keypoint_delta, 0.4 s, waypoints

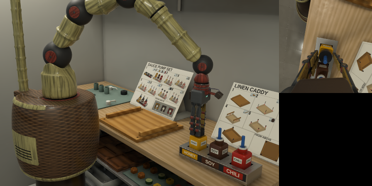R 254 531 1290, -1 100 0, 58 1 82, 55. Base. Camera 664, 0 28 96, 100 0 0

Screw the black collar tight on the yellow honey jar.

R500500500506499508495499492 B500500500
